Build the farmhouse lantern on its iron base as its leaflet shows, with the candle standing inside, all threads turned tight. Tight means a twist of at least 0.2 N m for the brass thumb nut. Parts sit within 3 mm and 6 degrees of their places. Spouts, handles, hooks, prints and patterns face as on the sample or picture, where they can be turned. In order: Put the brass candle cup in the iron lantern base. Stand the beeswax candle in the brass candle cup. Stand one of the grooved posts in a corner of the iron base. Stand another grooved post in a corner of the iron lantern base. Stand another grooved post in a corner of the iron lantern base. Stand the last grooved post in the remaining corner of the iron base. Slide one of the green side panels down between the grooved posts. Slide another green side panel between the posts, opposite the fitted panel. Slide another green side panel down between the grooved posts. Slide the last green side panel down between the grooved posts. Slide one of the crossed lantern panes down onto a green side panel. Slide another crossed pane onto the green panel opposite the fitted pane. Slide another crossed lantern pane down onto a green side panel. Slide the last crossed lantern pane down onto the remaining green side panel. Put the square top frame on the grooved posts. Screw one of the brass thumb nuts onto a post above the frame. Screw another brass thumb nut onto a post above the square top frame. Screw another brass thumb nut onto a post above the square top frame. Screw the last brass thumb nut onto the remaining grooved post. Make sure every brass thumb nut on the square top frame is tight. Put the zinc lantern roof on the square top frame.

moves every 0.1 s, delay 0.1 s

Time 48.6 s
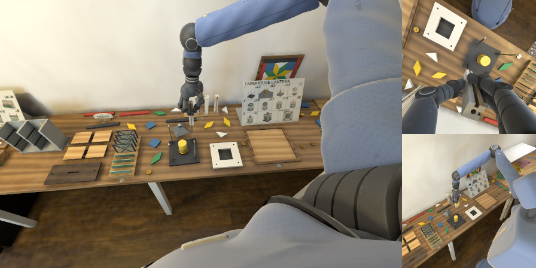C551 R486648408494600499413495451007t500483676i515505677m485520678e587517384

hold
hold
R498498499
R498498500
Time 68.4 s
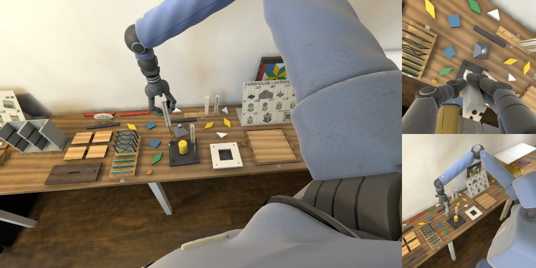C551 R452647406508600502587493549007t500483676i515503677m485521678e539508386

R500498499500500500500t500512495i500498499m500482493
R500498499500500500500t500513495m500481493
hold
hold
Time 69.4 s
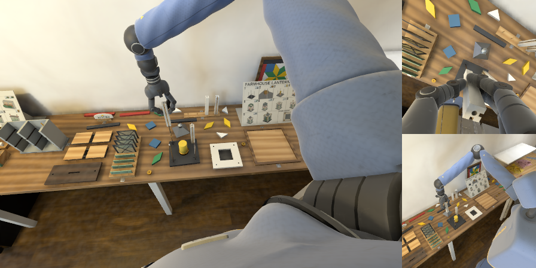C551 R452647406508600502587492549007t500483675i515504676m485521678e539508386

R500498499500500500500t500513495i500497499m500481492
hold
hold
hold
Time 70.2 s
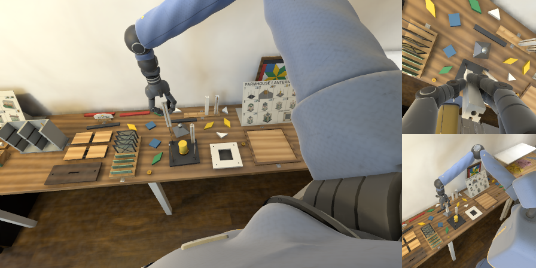C551 R452647405508600501587493549007t500483676i515504677m485521678e539508386

R500499499500500500500t500511496i500499500
R501498498t500512495i500498499m500482493
hold
hold
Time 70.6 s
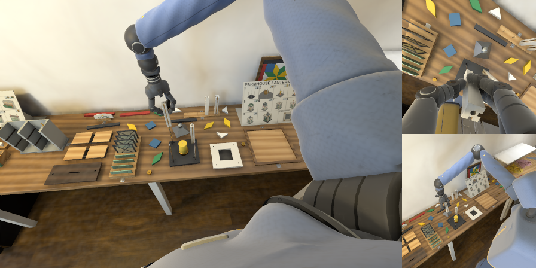C551 R452647406508600500587493549007t500483676i515503677m485521677e539508386

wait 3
R499500499t500511496i500500499m500483494
R498502500500500501500
R500498498500500500500t500512495i500498499m500482493
R501498498t500513495i500497499m500481493
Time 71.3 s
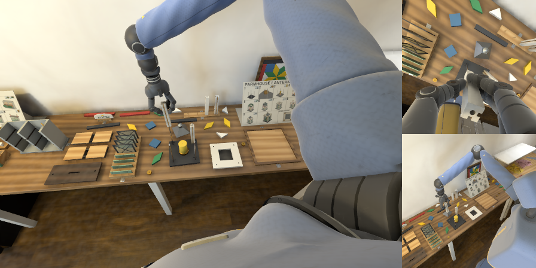C551 R451647406507600500587494549007t500483676i515504677m485521677e539508386

hold
Ri500498499
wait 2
Rt500512495i500499500m500482493
R500500497500500501500t500511496i500501500m500483494
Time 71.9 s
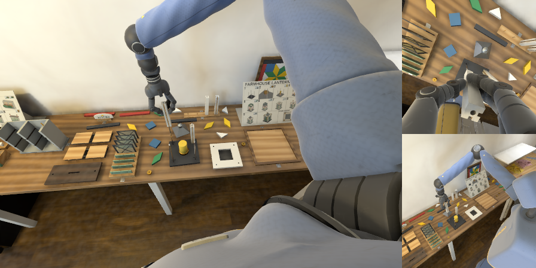C551 R452647406508600500587493549007t500483676i515503677m485521677e539508386

R500503497500500502500
R500498499500500500500t500512495i500498499m500482493
R500498498500500500500t500513495i500497499m500481493
hold
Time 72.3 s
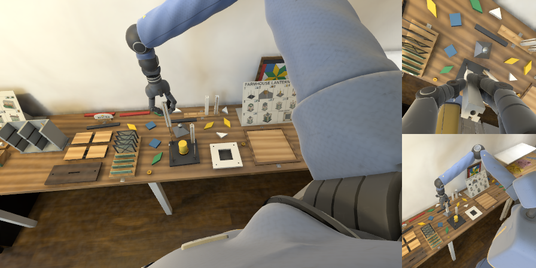C551 R452647406507600500587494549007t500483676i515504677m485521677e540508387

hold
Rt500513494
hold
R499499498500500501500t500511495i500500501m500483493
R500501497500499502500t500510496
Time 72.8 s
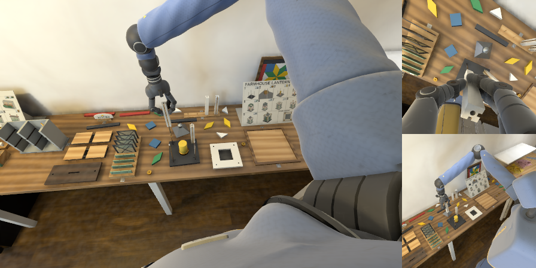C551 R452647405506600500587494550006t500483676i515503677m485521677e541508386

R501503497499499502500m500483494
R500498499500500500500t500512495i500498498m500482493
R499498499500500500500t500513495i500497498m500481493
hold
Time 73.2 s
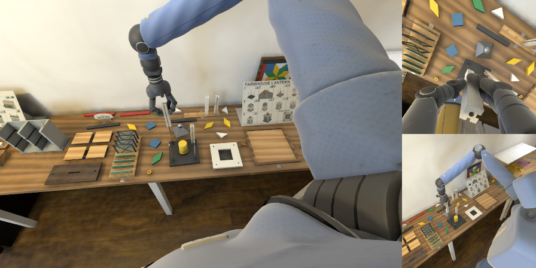C551 R452647405505600500586496550007t500483676i515504677m485521677e542509387

hold
hold
hold
R501499498t500511496i500501500m500483494
R502501499500500501500
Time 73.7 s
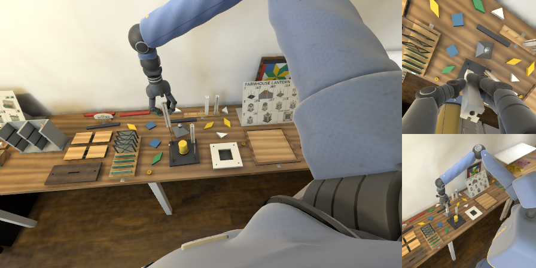C551 R452647405504600499586497550007t500483676i515503677m485521677e543509387

R502503499499501501500i500499500
R499498498500500500500t500513495i500497499m500481493
R498498498t500514494
hold
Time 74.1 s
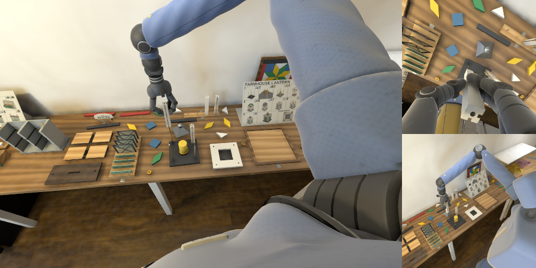C551 R452647405503600499587498550007t500483676i515504677m485521677e544509387

Ri500497499
hold
hold
Rt500511496i500499500m500482494
R500501499500500499500t500510496i500501500m500483494
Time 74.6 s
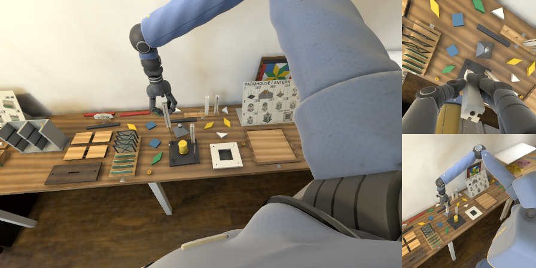C551 R452647405504600499586497550006t500483676i515503677m485521677e544509387

R501503499
R499498498500500500500t500512495i500498499m500482493
R500498498t500513495i500497499m500481493
hold
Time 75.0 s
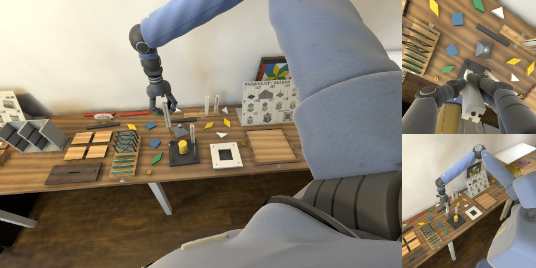C551 R452647405504600499586497550007t500483676i515504677m485521677e544509387

hold
hold
hold
R500499499501500499500t500510496i500500499m500483494
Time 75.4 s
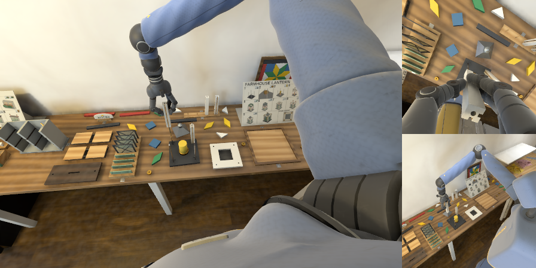C551 R452647405504600499586497550007t500483676i515504677m485521677e544509387

R500501499501501497500
R500503498500501497500
R500498499500500500500t500511496i500499500m500482493
R501498499500500500500t500512496i500498500m500481493
